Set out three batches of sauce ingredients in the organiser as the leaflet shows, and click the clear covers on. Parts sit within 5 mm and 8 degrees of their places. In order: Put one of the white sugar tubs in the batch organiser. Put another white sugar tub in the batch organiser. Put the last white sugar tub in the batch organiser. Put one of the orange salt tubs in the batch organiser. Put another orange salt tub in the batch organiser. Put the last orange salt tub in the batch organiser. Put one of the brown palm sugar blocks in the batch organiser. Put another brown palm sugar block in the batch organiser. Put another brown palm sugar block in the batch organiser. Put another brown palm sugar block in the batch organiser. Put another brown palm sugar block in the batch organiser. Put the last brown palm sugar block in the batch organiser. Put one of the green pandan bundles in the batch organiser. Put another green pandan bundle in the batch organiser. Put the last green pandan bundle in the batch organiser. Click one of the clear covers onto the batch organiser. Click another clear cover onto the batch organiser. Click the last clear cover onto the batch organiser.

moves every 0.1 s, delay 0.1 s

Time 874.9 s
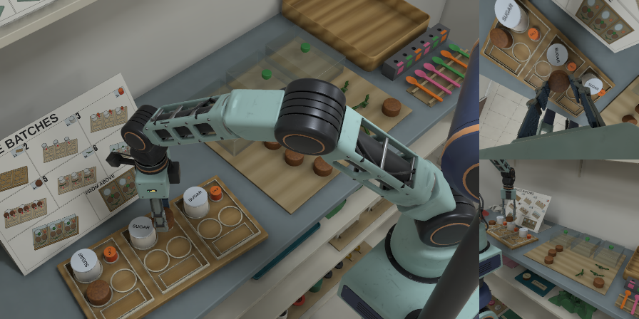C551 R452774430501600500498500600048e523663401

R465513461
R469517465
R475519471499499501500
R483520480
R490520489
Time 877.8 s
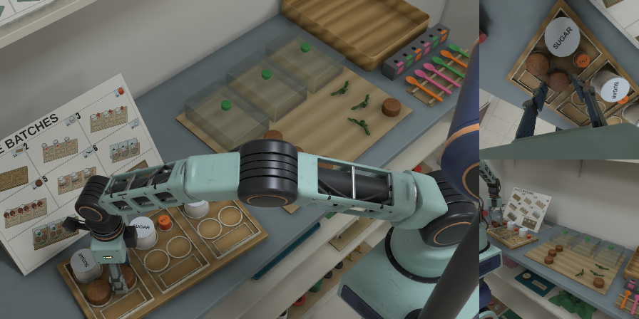C551 R436791412500600500496500600060e512679394

R516474520500503500500
R525475530500504500500
R532480537500504499500
R534485540500505499500
R535489542500505499500e516480513
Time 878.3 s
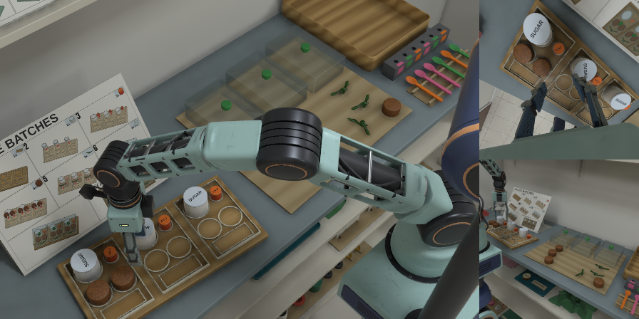C551 R448778426499600500502500600064e521665401

R536492543500505499500
R536495542500505499500
R535496543501505499500
R536498543501505500500
R536499541500505500500
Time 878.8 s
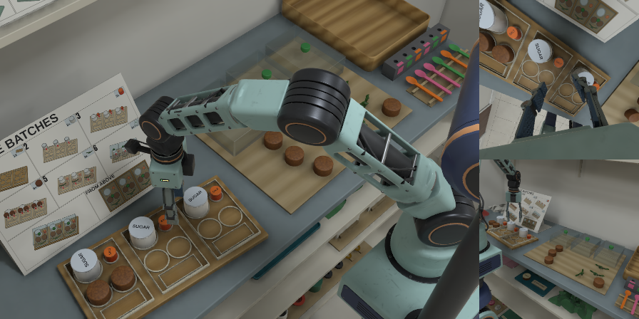C551 R470775452499600500513500599064e530656410

R537500543500506499500e509494517
R536501544500506499500e507496517
R535502542500505499500e507497519
R536503543500505500500e507498521
R536504542500505500500
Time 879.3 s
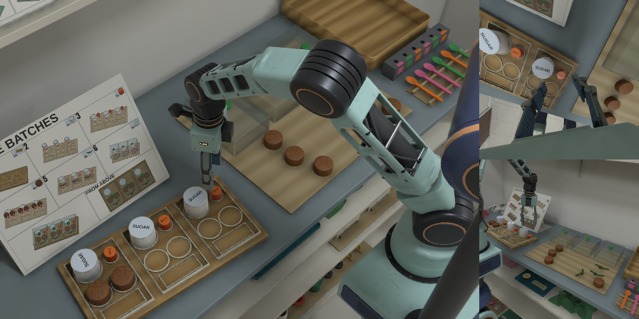C551 R490776476499600500523501597064e534654421

R536505542501505499500
R536506542501505499500
R536507543500505500500
R535508542500505500500
R535510541501506500500
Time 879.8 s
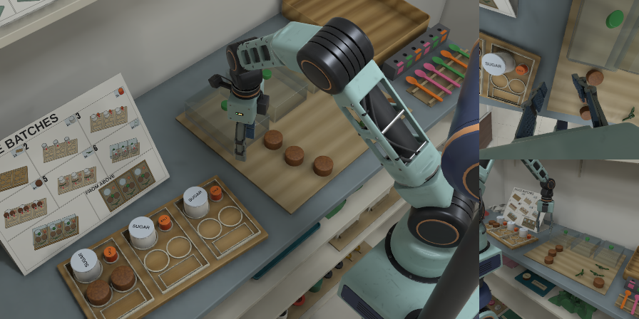C551 R510779499500600499532501595064e538656436

R531511537501505500500e502511524
R527512532500504500500
R520514523
R514515516501502500500
R506513507
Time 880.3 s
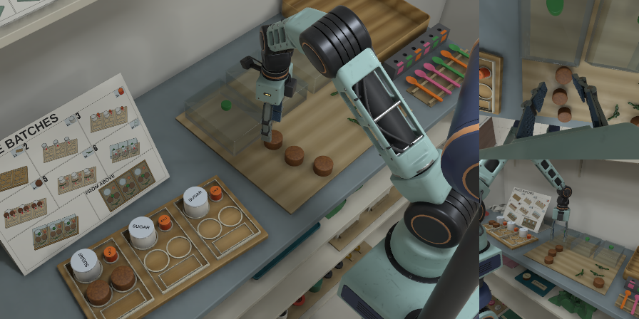C551 R523786514500600499538501592064e539662448

R501509501
R500504500
hold
hold
hold
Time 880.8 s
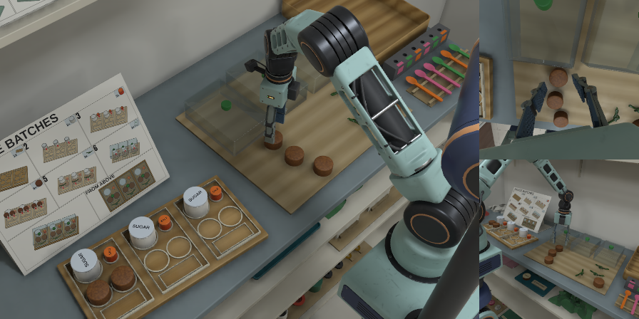C551 R523789514500600500539500592064e539663449

hold
R500505500
R500510500500500499500
R500514500
R499515500
R500512500
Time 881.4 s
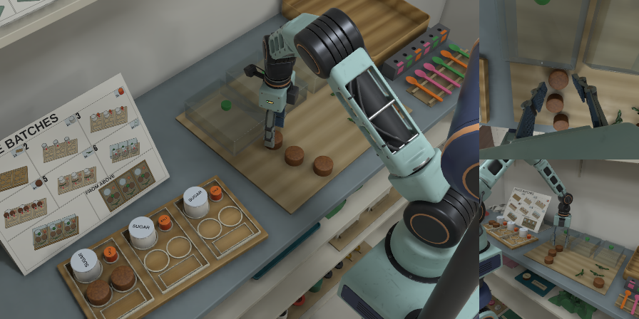C551 R523795514501600500539500592064e537666451

R500507500
R500503500
hold
hold
R500500500500500500480
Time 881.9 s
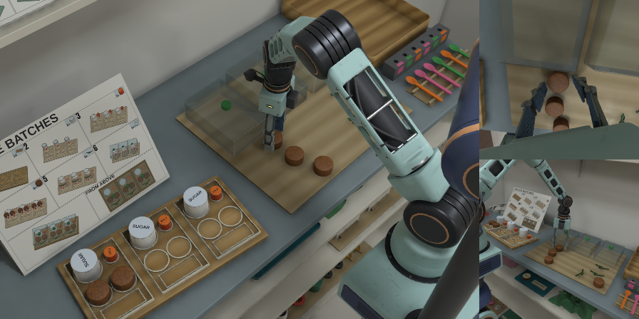C551 R523796514501600500539500592064e537667452

hold
hold
hold
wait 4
R500496500
R500490500
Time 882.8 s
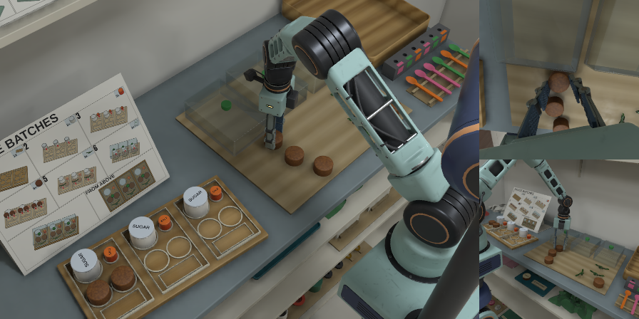C551 R523796515501600500539500592048e537667452

R500481500
R499472499
R496464495e505483483
R492460489e505481477
R482467477e503482473
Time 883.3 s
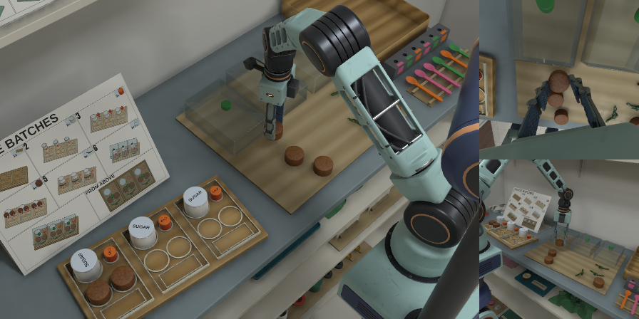C551 R521780512500600500539500592048e540658444

R473477466e500484470
R469485460e497488470
R467489458e497490471
R467492457e497493473
R468495457e496495475
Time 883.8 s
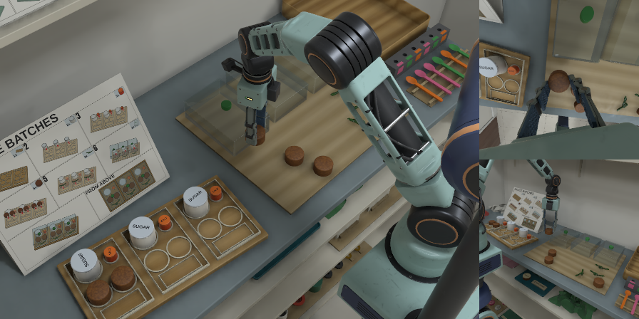C551 R505771491501600501539499592048e539652427

R466496456e496497475
R467498457e495499477
R467500457e494500478
R467500458e493501479
R466501457e492503479
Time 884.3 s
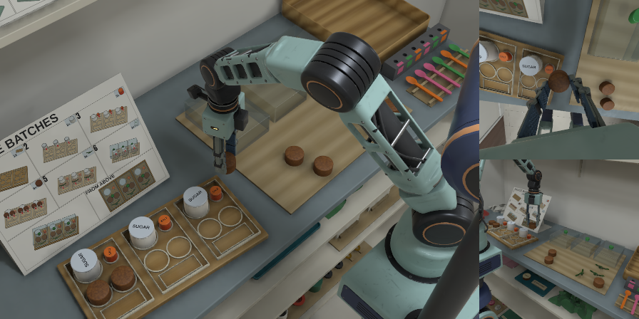C551 R489770470501600500539500592048e536651414

R467502457e492505480
R467503457500500501500e491506480
R467504458
R467506458
R467507457
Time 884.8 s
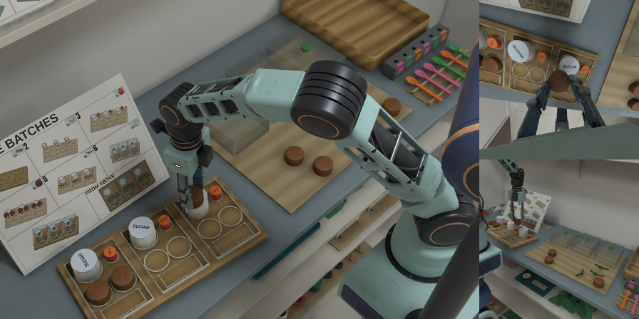C551 R468772444500600500539499592048e530655403

R468509458
R469512460
R475518467
R483523477e486518488
R491524489
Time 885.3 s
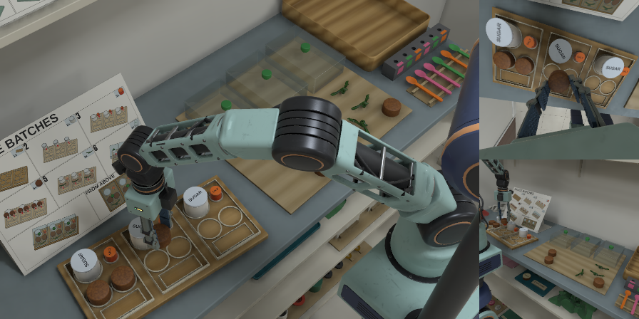C551 R454779425501600500539499592048e522665395

R497522497
R500516501
R501510500
R501505500
hold
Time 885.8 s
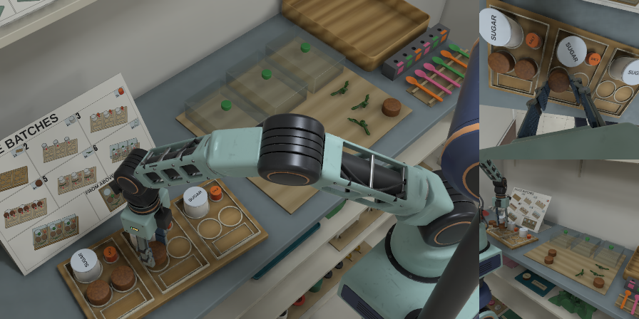C551 R453788424500600500539500592048e519669395

hold
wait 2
R500501500
R499503500
R499506500
R500509500
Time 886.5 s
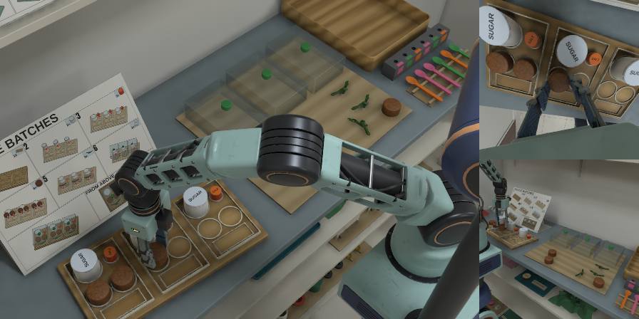C551 R453790424500600500539500592048e518670395

R501509501
R501507501
R500505500
R500503499500500500512
hold
